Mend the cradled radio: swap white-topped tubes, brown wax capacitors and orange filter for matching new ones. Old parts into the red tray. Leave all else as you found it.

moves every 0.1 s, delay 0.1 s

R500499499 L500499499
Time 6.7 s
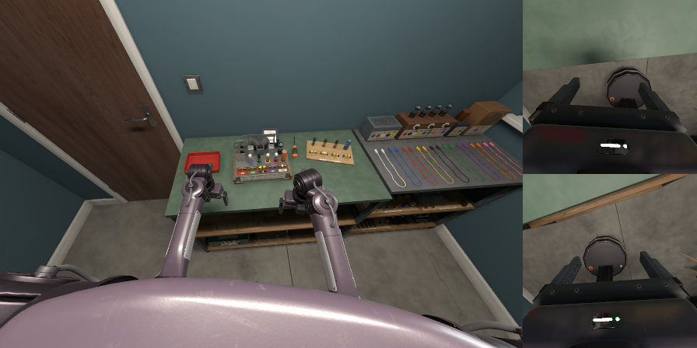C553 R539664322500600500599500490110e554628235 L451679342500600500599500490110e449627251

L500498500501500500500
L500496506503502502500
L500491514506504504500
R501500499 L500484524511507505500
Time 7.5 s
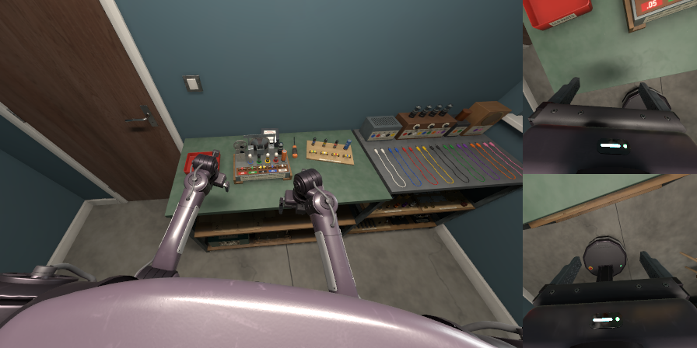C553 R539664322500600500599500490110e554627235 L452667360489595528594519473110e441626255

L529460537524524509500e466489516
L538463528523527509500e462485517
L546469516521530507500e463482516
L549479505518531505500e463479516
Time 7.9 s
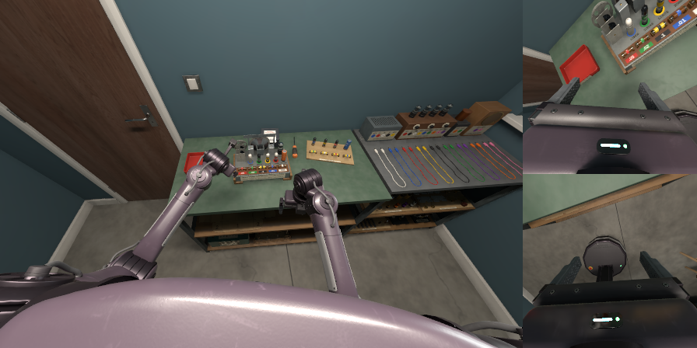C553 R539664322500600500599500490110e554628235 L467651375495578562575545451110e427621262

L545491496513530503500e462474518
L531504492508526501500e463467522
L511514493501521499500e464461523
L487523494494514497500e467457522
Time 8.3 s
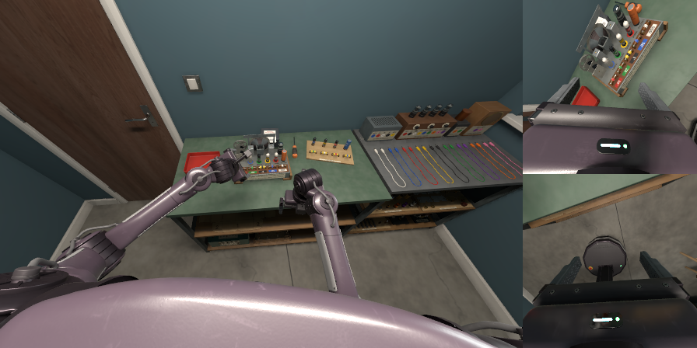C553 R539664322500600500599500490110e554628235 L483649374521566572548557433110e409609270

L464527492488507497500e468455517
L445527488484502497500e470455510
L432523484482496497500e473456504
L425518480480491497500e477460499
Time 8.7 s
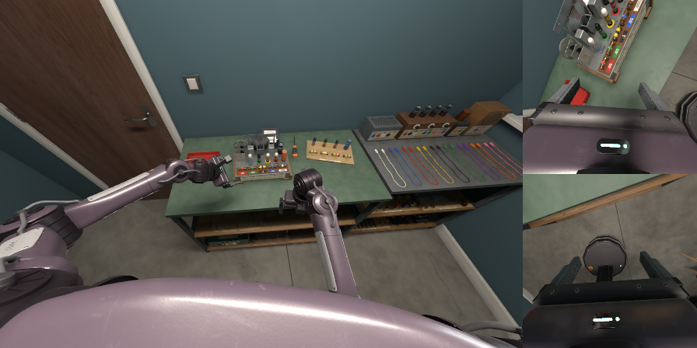C553 R539663322500600500599500490110e554627235 L465661370530577556544541420110e395590276

L425513477480488498500e481465495
L430507475482486498500e485470493
L437503474484485497500e487475490
L446501474486486497500e490480491
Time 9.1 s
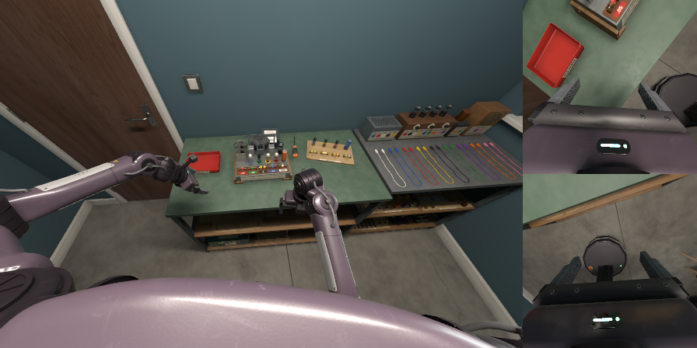C553 R539663322500600500599500490110e554628235 L432666360524590537561516422110e386573273

L458499477488487497500e493486492
L470497482491490498500e496491495
L482498488495494499500e498496498
L492499494498497500500e500499501
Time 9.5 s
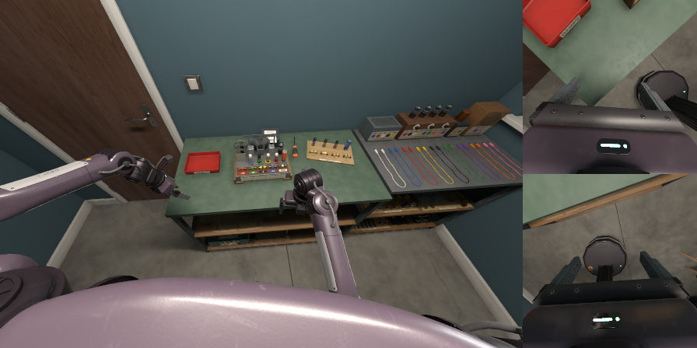C553 R539664322500600500599500490110e554628235 L415666351523594526574501433110e382566269

hold
hold
hold
hold
hold
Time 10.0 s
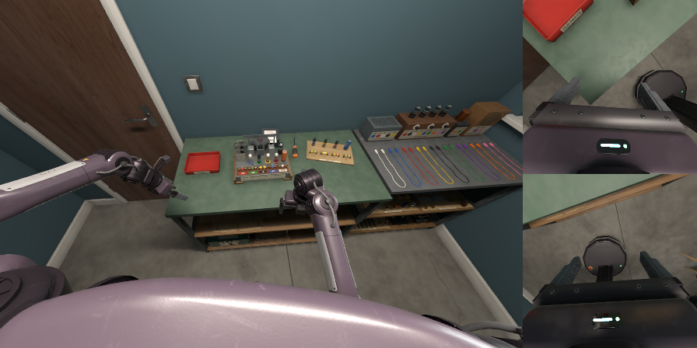C553 R539664322500600500599500490110e554628235 L413667350522594525575500434110e381565268

hold
L502497498
hold
L501498498
hold
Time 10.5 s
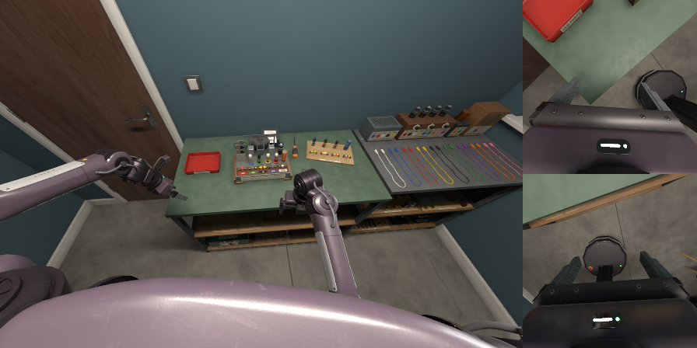C553 R539664322500600500599500490110e554628235 L414666350522594526575500434110e381565268

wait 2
R501499501501499500500
R500497508504498499500
R500494517508495498500
R499492526512492496500
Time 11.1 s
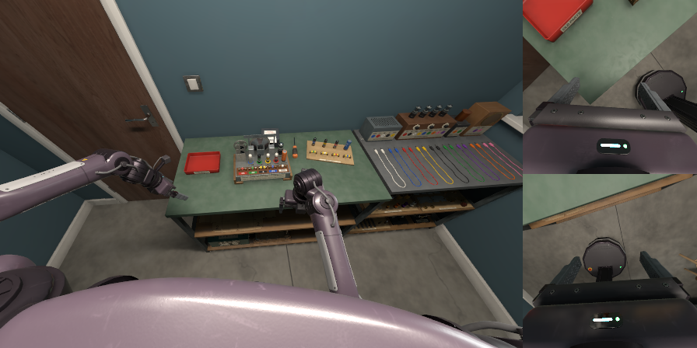C553 R539663324501600502600499491110e555628236 L414666350522594526575500434110e381565268

R497489533516489495500
R496486539519486495500
R493485542520483495500
R491484542521480494500
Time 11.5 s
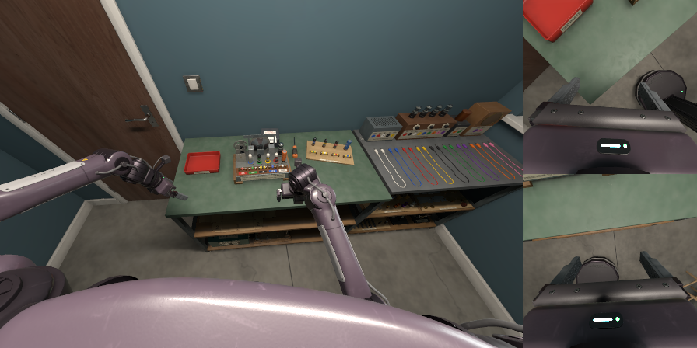C553 R537659338506596526599492507110e565627242 L414666350522594526575500434110e381565268

R490485539520478494500
R491489533518476494500e542482528
R494495526516474494500e547476528
R502502518512473494500e547471523
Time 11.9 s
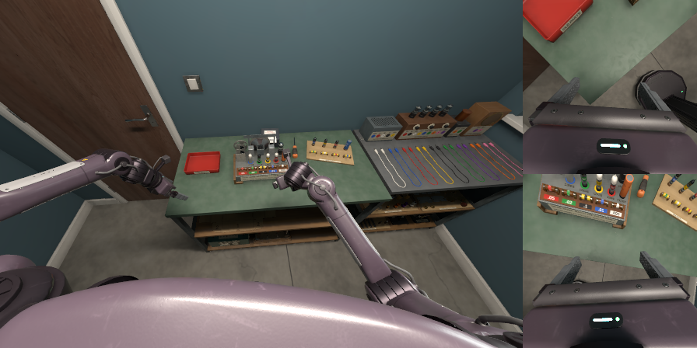C553 R532653356501584554591477535110e582621254 L414666350522594526575500434110e381565267

R513509510507474494500e545466519
R525515502502476495500e544461516
R538520493497479495500e543458511
R551521485493483496500e540457505
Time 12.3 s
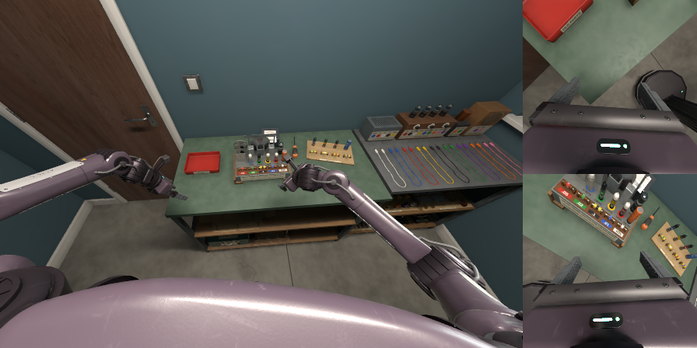C553 R537657362485578561569464563110e603606262 L414666350522594526575500434110e381565267

R562520479490487497500e536458499
R567517474488491498500e531460495
R569512469486495500500e526462492
R567506466486499501500e522466488
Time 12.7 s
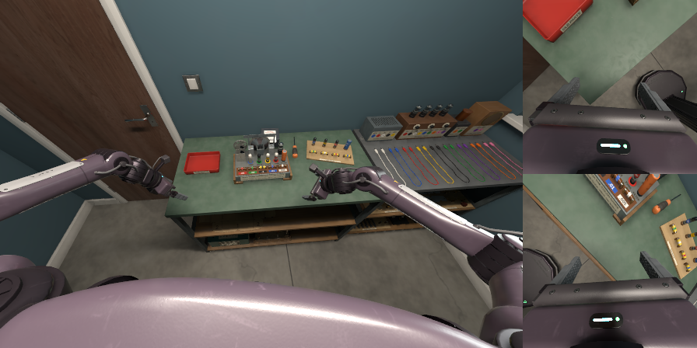C553 R563666353479586546552471580110e620587261 L413666349522594526575500434110e380565267

R562502466487502502500e518470487
R554499466488503503500e514475487
R545497469490504504500e511480487
R535496473492504504500e508485489
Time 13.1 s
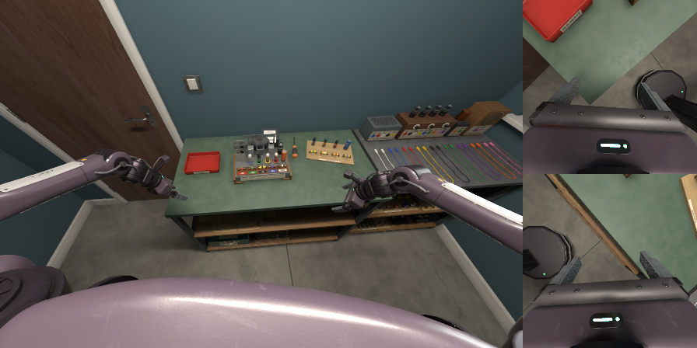C553 R590667339476593528554489584110e629573254 L413666350522594526575500434110e380565267

R525496478494503503500e505490492
R516497486496502502500e502495496
R508498492498501501500e501498499
Re500499502
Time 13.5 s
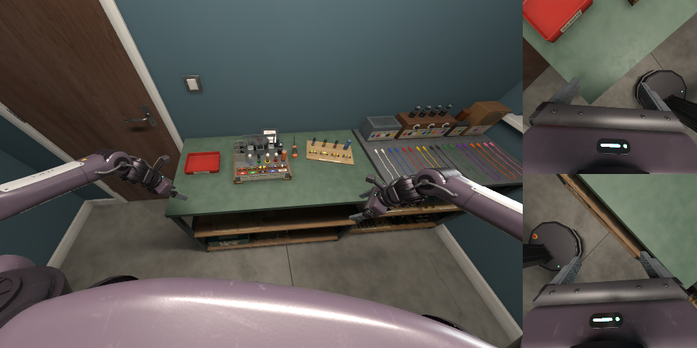C553 R602666330473594520558500581110e632568249 L413666350522594526575500434110e380565268

hold
hold
R500500499
hold
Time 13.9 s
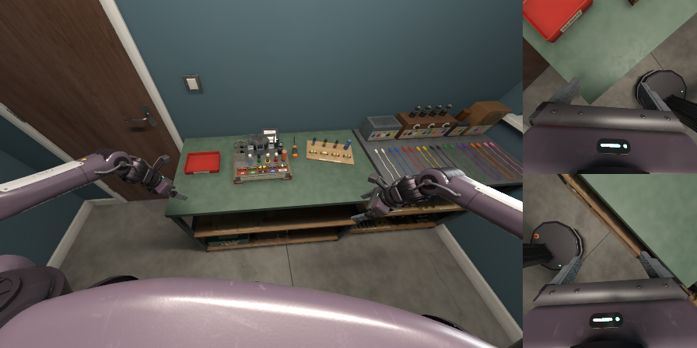C553 R603666329472594520558500581110e632567249 L413666350522594526575500434110e380565267

hold
R500499498
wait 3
B503499502
B510496505
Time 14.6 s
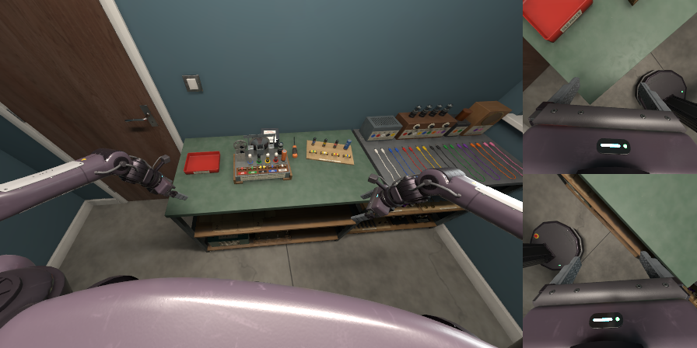C553 R603666329472594520558500581110e632567248 L413666350522594526575500434110e380565267

B519492509
B527488514
B534486517
B539484520
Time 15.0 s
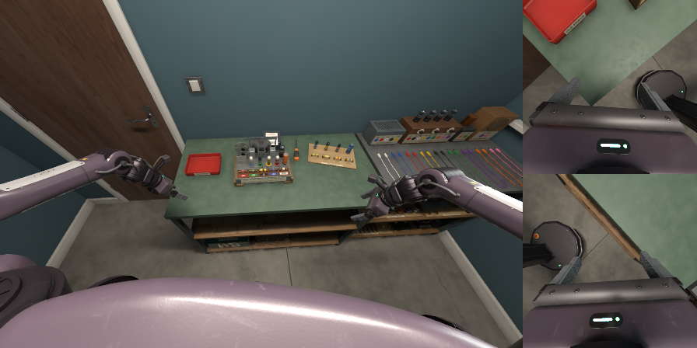C553 R603665330473594520559500581110e633567251 L414666351523594526575500434110e381565270

B543483521
B545482523
B546482523
B545482523
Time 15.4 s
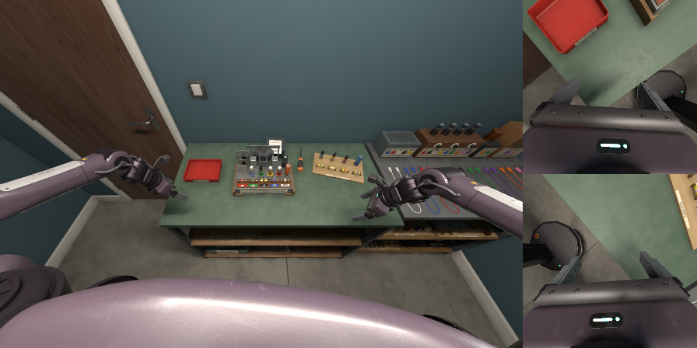C553 R603666329472594520558500581110e632567249 L413665350522594526575500434110e380565268

B542483521
B538485519
B532487517
B526489514
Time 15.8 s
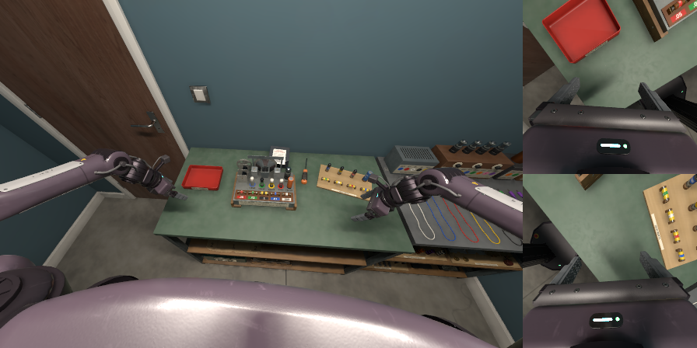C553 R603666329472594520558500581110e631566247 L413666349522594525575500434110e379565266

B518492509
B509496505
hold
hold
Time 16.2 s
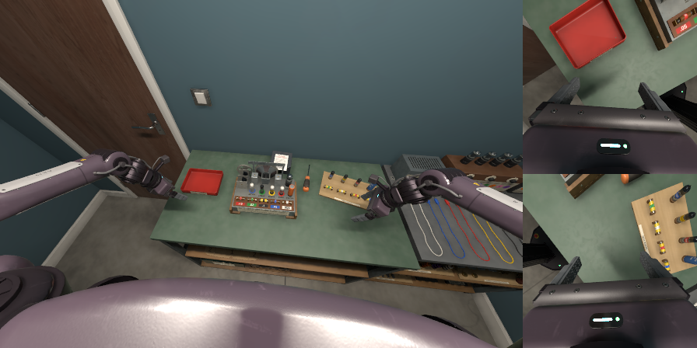C553 R603666328472594520558500581110e632566246 L413665349522594525575500434110e379564265

hold
hold
hold
hold
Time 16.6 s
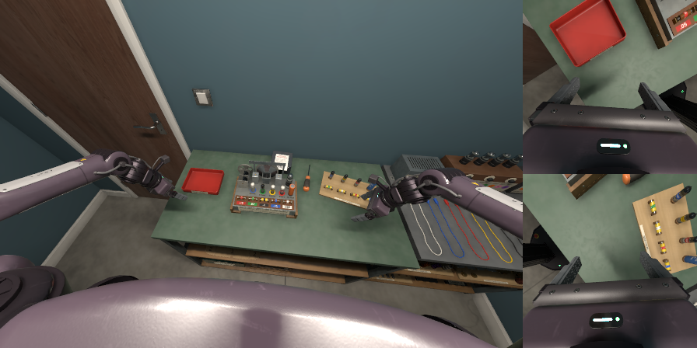C553 R603665329472594520558500581110e632567249 L413665350522594526575500434110e380565268

hold
hold
hold
hold
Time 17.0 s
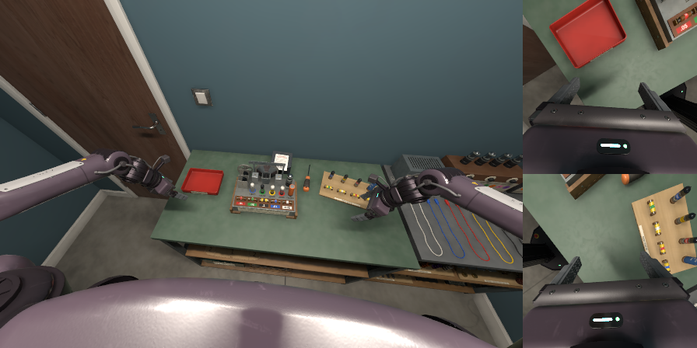C553 R603666329472594520558500581110e632567248 L413666349522594526575500434110e380565267

hold
hold
R500499500e500503502 L501499500e501504502
Re500505501 Le500506501
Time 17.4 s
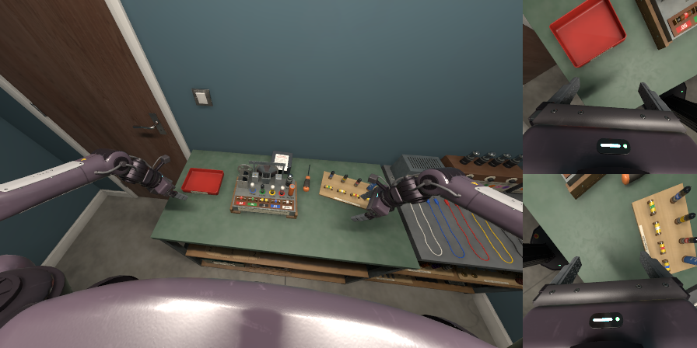C553 R603666329472594520558500581110e632567249 L413666350522594526575500434110e380565268

Re500506500 L500498498e500506500
Re500507500 Le500507500
R500499498e501509500 Le499509500
Re501510500 Le499510499
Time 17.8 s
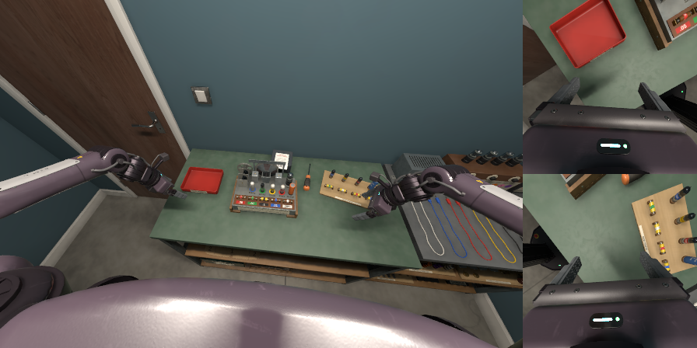C553 R603662329472594520558500581110e632566248 L413662350522594526575500434110e380564266

Re501511499 Le499511499
Re501511499 Le499512499
Re501513499 Le499514499
Re501514499 L500498499e500515499
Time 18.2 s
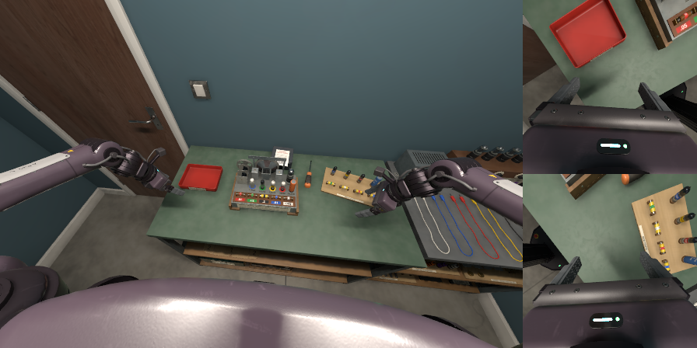C553 R603655329473594520558500581110e633563246 L413655350522594526575500434110e379561265

R500498499e500515499 Le499516499
Re500515500 Le499516499
Re500515500 Le499516500
Re500515500 Le499516500
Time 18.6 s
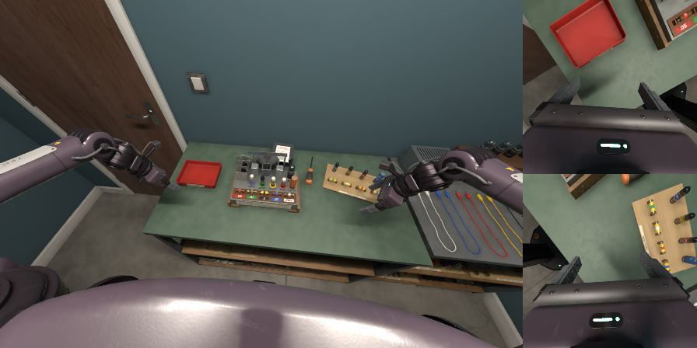C553 R603647329472594520558500581110e634561244 L413647350522594526575500434110e378559263

Re500516500 Le500517500
Re500515501 Le500516501
Re500514502 Le500514501
Re500514502 Le500515501
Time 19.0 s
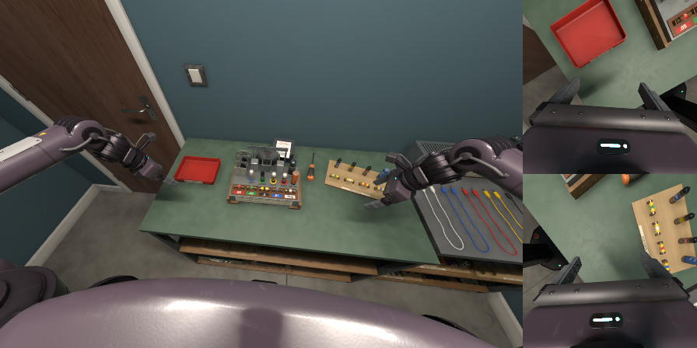C553 R603638329472594520559500581110e634559243 L413639350522594526575500434110e377558262

Re500515502 Le500517502
Re500516502 Le500518502
Re500517502 Le501519502
Re500518503 Le501519503
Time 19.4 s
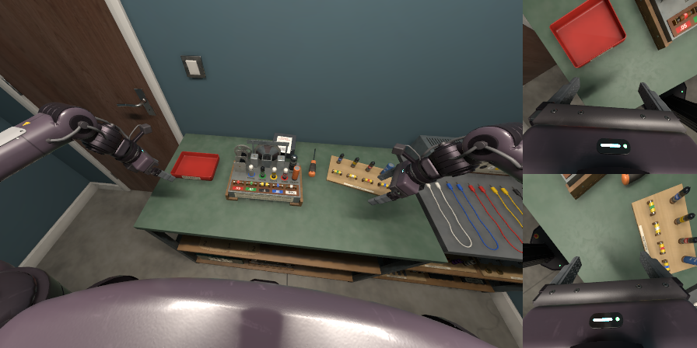C553 R603630329472594520558500581110e635557243 L413630350522594526575500434110e377556261

R500500499e499517503 Le501518503
Re499515504 Le501517503
Re499514504 Le501515504
Re499512504 Le501514504
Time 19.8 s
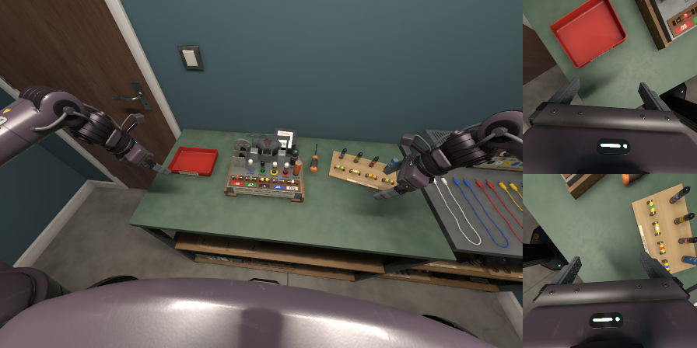C553 R603622329472594520559500581110e635556243 L413622350522594526575500434110e377555261

Re500512503 Le501513504
Re499513504 L500501499e501514505
Re499514505 Le501515505
Re499510504 Le501512505
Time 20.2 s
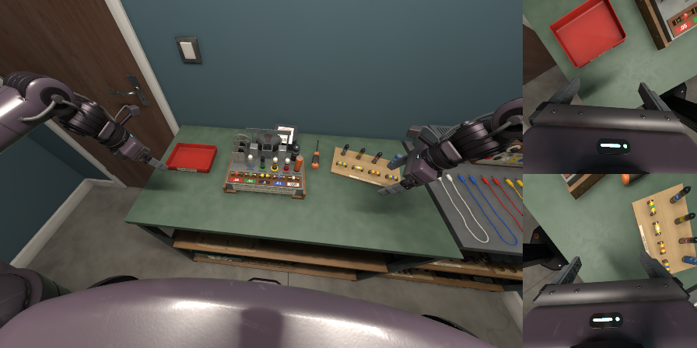C553 R603615329472594520559500581110e635555243 L413615350522594526575500434110e377555262

R500500499e499505503 Le501508504
hold
Re499500503 Le501503503
hold
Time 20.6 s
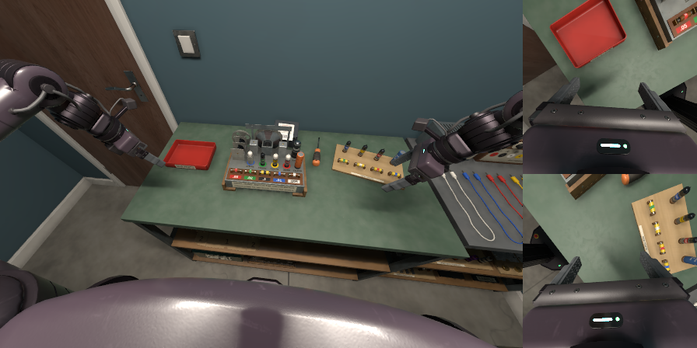C553 R603611329472594520559500581110e635553244 L413611350522594526575500434110e377554262

hold
hold
R500502506500502500460 L508500500500502500460
R500503515501503501460e498497512 L517500502500506501460
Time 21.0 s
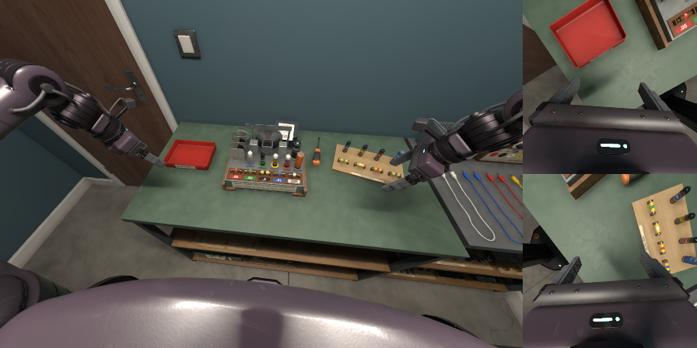C553 R603611329472594520559500581110e635553244 L413611350522594526575500434110e377554262

R500506527502506501460 L528500505499510502460
R501507537502508501500e492495526 L539500507499513502460e511497528
R500509543502509502500e489496531 L546500508499515502460e514490532
R500508546503511502460 L548499509500515502460
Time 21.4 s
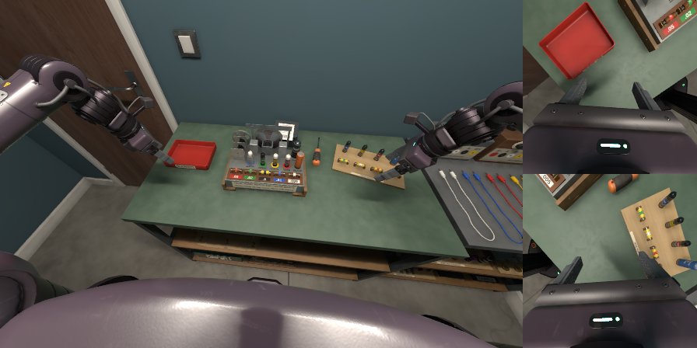C553 R603613341473593523565500576097e633552252 L425611352524595521565501424079e381554271

R500508545503511501460 L548499508500516502464
R500508546503511501461 L548499508499517502500
R500509547503511502500 L548500508499516502500
R500509547503511502500 L548500508499516502500e532453529
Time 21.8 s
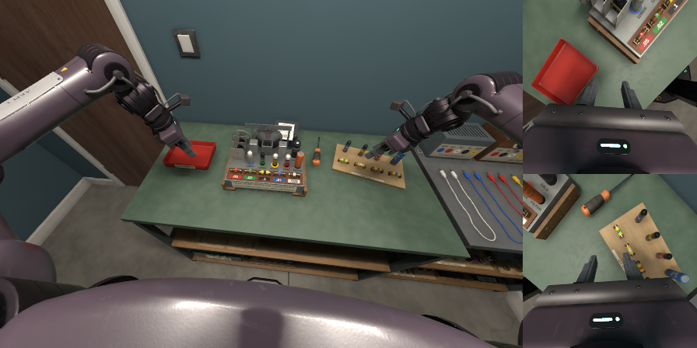C553 R603617362475592531577499564040e626552266 L447610357525596514544502410036e389552286

R500509546503511501500 L548500508499516502500e537444527
R500509544503510501500 L549497510500517503500e545454529
R500509543503510502500 L547497510500517503500e546479528
R499508539502509502500 L546500508499516502500e548492527
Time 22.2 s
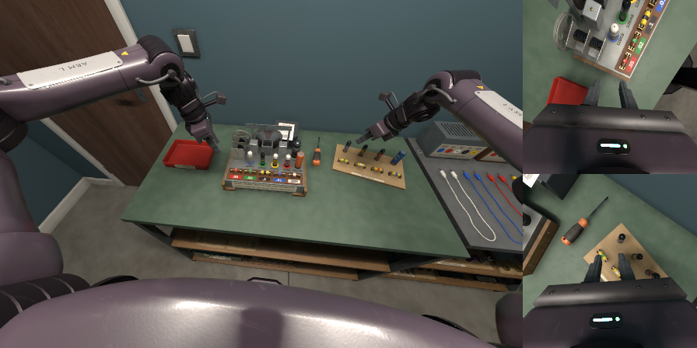C553 R603621383478590538586499551029e613553282 L468610361524597507521502402034e405536298

R498505529502507501500e452501533 L544500508499515502500
R498502517502505500500e461502523 L540500507499514501500
R500498506e473502514 L530499503500510501500e538495511
L519499501501506501500e526493505
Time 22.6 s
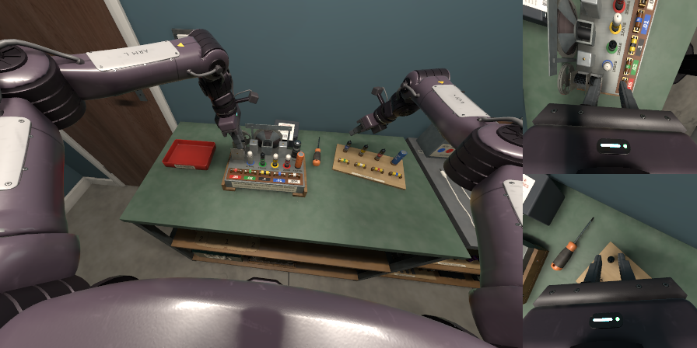C553 R603624397480588542591500541029e595554294 L488611365521598499497500400034e425533307

L509498500501503500500e516496503
R497500495
hold
hold
